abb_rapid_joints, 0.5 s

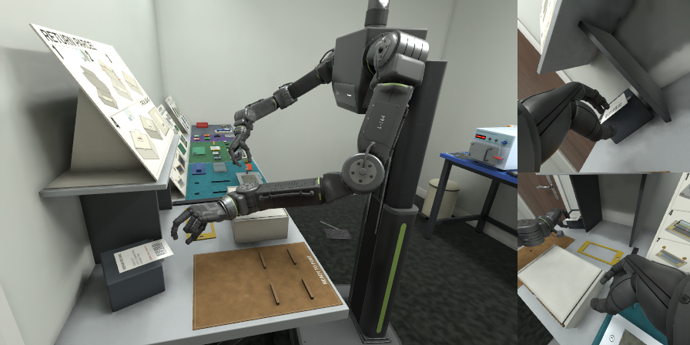R joints 48 44 -74 98 80 -43 38, 456 -55 1003, -45 51 -74, 88 38 -27, 18, tips 13 18 104, 13 60 106, 5 37 63, -8 34 55, -18 33 50. L joints 15 23 -29 72 121 48 -81, 610 335 938, 57 35 -74, -63 -39 -67, 29, tips 12 -18 105, 20 -60 105, 5 -61 105, -8 -34 56, -18 -33 50. Torso joints 908. Base. Camera 462 912 1326, -6 -93 -35, -100 6 2
T_ROB_R: MoveAbsJ [48.4,44.0,-73.9,98.4,79.9,-43.2,37.7], vmax, fine, tool0;
T_ROB_R: g_MoveTo 17.8;
T_ROB_R: Set_thumb [12.8,17.9,104.2];
T_ROB_R: Set_index [13.2,59.9,105.6];
T_ROB_R: Set_middle [5.4,36.5,62.7];
T_ROB_R: Set_ring [-8.3,33.8,55.3];
T_ROB_R: Set_little [-17.9,32.9,50.2];
T_ROB_L: MoveAbsJ [15.3,23.3,-28.9,71.9,120.7,48.2,-81.1], vmax, fine, tool0;
T_ROB_L: g_MoveTo 29.5;
T_ROB_L: Set_thumb [12.5,-18.4,104.7];
T_ROB_L: Set_index [19.8,-60.3,105.3];
T_ROB_L: Set_middle [5.3,-60.7,104.9];
T_ROB_L: Set_ring [-8.1,-33.7,55.8];
T_ROB_L: Set_little [-17.5,-32.9,50.4];
Set_torso [908.2];
Set_base [0.0,0.0,0.0];

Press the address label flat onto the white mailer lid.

T_ROB_R: MoveAbsJ [48.4,44.0,-73.9,98.4,79.8,-43.2,37.9], vmax, fine, tool0;
T_ROB_R: g_MoveTo 18.0;
T_ROB_R: Set_thumb [12.8,18.0,104.7];
T_ROB_R: Set_index [13.1,60.1,105.7];
T_ROB_R: Set_middle [5.3,36.8,62.3];
T_ROB_R: Set_ring [-8.3,33.8,55.1];
T_ROB_R: Set_little [-17.7,32.9,50.4];
T_ROB_L: MoveAbsJ [17.4,22.7,-29.2,67.9,119.8,46.6,-79.4], vmax, fine, tool0;
T_ROB_L: Set_thumb [12.8,-18.5,104.5];
T_ROB_L: Set_index [19.8,-60.5,105.3];
T_ROB_L: Set_middle [5.2,-60.4,104.9];
T_ROB_L: Set_ring [-8.2,-34.5,55.3];
T_ROB_L: Set_little [-18.2,-32.9,50.5];
Set_base [0.1,0.0,0.0];
